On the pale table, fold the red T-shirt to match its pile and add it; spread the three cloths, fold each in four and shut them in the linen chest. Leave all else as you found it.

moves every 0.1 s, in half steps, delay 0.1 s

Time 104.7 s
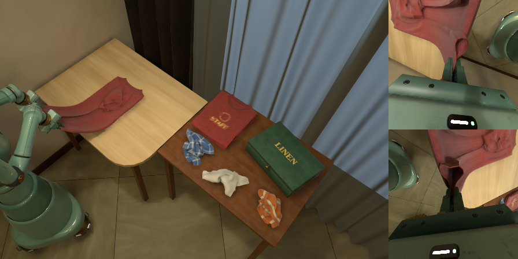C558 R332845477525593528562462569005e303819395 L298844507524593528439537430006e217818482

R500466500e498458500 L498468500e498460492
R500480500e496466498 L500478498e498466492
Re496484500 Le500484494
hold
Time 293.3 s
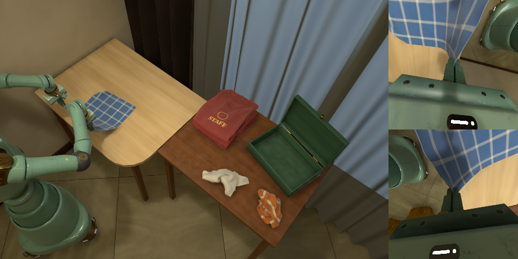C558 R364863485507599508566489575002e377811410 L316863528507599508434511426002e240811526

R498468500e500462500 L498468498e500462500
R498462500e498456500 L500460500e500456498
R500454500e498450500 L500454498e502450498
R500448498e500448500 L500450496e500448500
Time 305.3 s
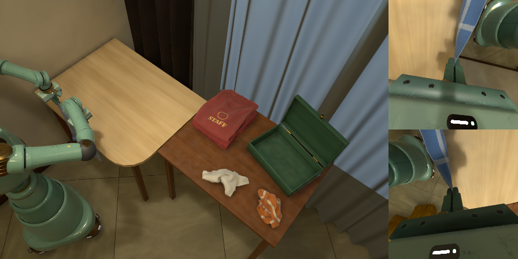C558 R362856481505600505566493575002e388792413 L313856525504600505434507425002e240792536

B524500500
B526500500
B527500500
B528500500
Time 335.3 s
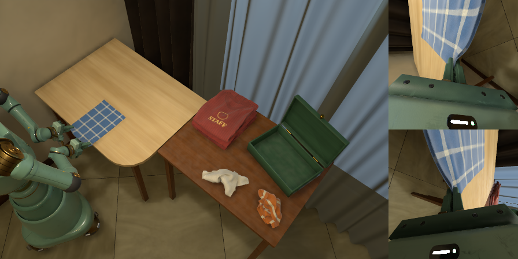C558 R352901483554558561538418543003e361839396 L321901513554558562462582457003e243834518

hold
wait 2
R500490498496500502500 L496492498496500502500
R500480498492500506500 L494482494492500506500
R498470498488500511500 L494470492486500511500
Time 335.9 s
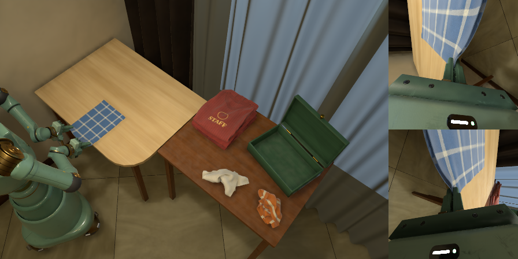C558 R352899483553561559540421545003e362838395 L320899512553561560460580455003e242833520

R498462494485500513500e524484499 L492462492485500515500
R496456494481500517500 L492456492481500517500
R496454494479500519500 L494454494479500517500e497472530
R494450494477500519500 L496452494477500519500e503470532
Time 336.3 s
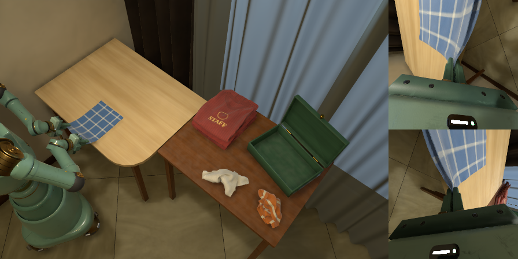C558 R351890481545574551549433555003e367835395 L319890510545574550451567444003e240828525

R494448494475500521500 L494448494475500523500
R496446494475500523500 L494446494475500523500
R496446494475500521500 L496446494475500523500
R496450494473500521500 L496450494475500523500
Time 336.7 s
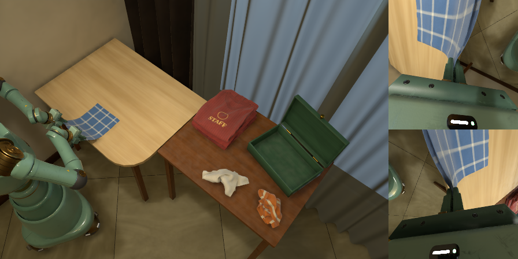C558 R350878480531588536558452566003e370833398 L317879509532588535441547434003e241822531

R494458494473502523500 L496458494475500523500
R494468494473502523500 L496468494475500523500
R496480494473500521500 L496478496475500523500
R502490502479500517500 L502488504481500519500
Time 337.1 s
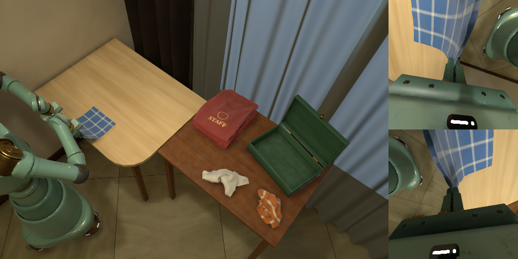C558 R349871479516597518564476573003e371830405 L316872508516597518435524428003e245817534

R511496514485500513500 L513496513485498513500
R523498527488500511500 L525500527486498511500
R532498537488500511500 L532500537488500509500
R530500533490500508500 L530498533492500506500
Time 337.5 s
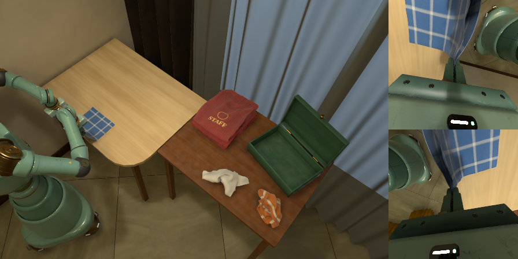C558 R352871483508599509565488575003e372828410 L320871512508599508434511426003e249814535

R521498525494500506500 L521498523494500504500
R511498512 L511498512
hold
hold
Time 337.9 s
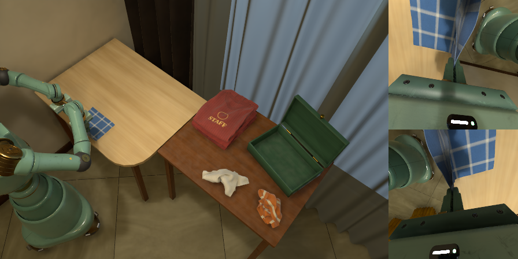C558 R357871487504600505566493575003e373825415 L324871516505600505434507425003e252813535

hold
hold
hold
L498500500
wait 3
L500500500500500502500
hold
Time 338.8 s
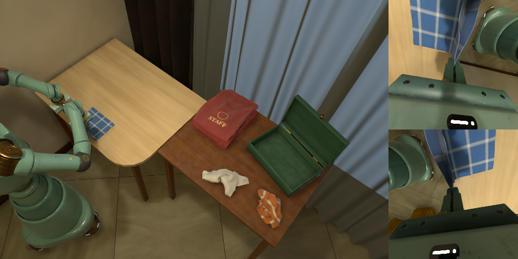C558 R356871487505600505566493575003e373825415 L324871516505600505434507425003e252813535

R500498500 L500496498
Re508506504 Le500502508
Re514512505 Le501510514
R500498498e518518507 Le503516516
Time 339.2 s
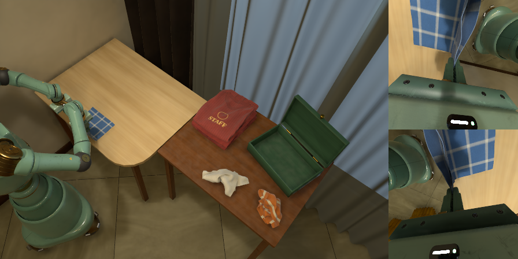C558 R356871487505600505566493575003e373826415 L324871516505600505434507425003e253813535

Re518518509 Le505516518
R500498500e519516511 Le505516516
R500500500e519514511 L500500500e505514516
Re514512509 Le505512514
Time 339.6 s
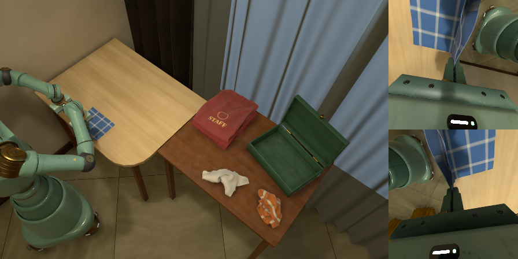C558 R356871487505600506566493575003e378831418 L324871516505600505434507425003e254817540

R500500500
Re504504504 Le500504504
hold
hold
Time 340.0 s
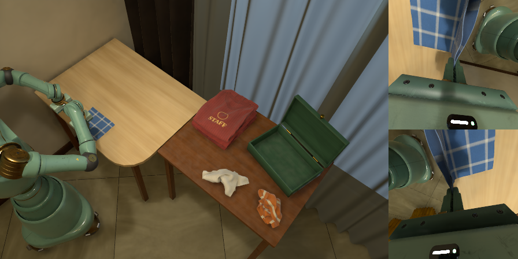C558 R357871487505600505566493575003e379832419 L324871516504600505434507425003e255818541

hold
hold
hold
R504506506 L504506506
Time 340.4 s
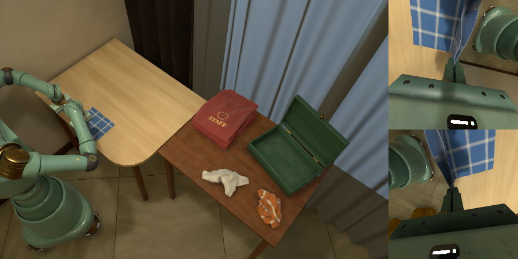C558 R357871487505600505566493575003e379832419 L324871516504600505434507425003e255818541

R511514514 L511514514
R519524523498500500500 L517524521498500500500
R523530531498502502500 L523530529
R526532533 L526530533498500500500
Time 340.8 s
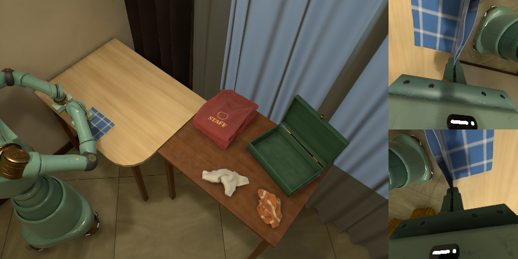C558 R360875491504600504566494575003e377833421 L327875520504600504434505425003e256821539

R528532533500500500500 L526530533
R525530531500500500500 L525530529500500500500
R525530531500500500500 L525530531500500500500
R525528531500500502500 L525528531498500500500
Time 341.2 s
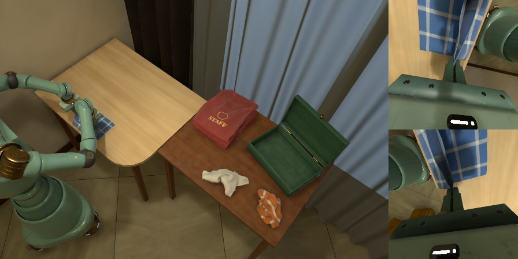C558 R365881497503600503567496575003e374834425 L332881526503600503434504425003e259823537

R525528531498500502500 L523528529498500502500
R523528531498500502500 L523526529498500502500
R524526533498500502500 L523526529498500502500
R524524533498500502500 L523524529498500502500
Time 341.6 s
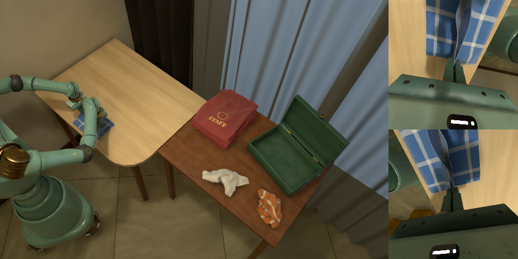C558 R370887504501600501567499575003e370833431 L337888532501600501434501425003e265824533

R523524531498500502500 L523524529498500502500
R521524529498500502500 L521524527498500502500
R519524525498500502500 L519522523498500502500
R517522521498500502500 L517522519496500502500
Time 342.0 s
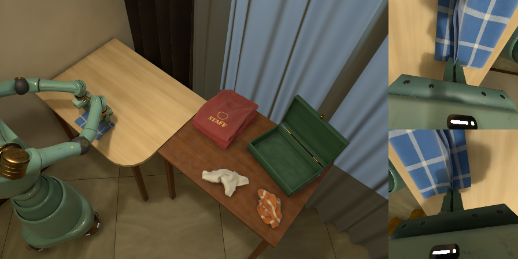C558 R375893511498600498567502575003e366829441 L342893539499600498434498425003e273824528

R513522517498500502500 L513522517496500502500
R511520514496500502500 L511518514498500502500
R508512510498500500510 L508512510500500502510
R506504508502500496507 L506506508502500498507
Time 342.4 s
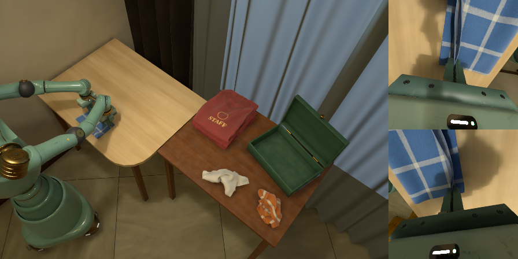C558 R379898515496600495567506574003e357821453 L345898543496600495434494425004e283821520

R508500508506500494508 L506500506506500496503
R508498510508500494500 L508498508510500494500
R511498512510500492500 L511498512512500491500
R517498519515500487500 L517498519513500487500
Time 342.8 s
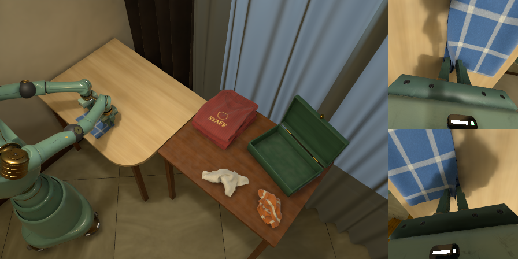C558 R380899517500600500567500575016e359823451 L347899544500600500434500425016e282822521

R523498527519500483506 L523498527517500483506
R521494523517500485500 L521494523517500485500
R513486513514500489512 L513488513513500487513
R504466504510500492500 L502466504510500492500
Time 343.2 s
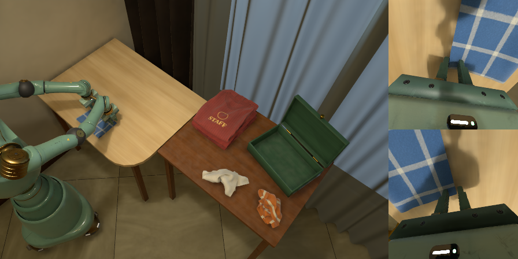C558 R385898522510599511566485574034e362826447 L351898549510599512434515426034e278823524

R496448496506500496506 L496448496506500496505
R494448492504500498500 L494446492502500496500
R494460492 L494458492500500498500
R496476494500500500500 L496476496
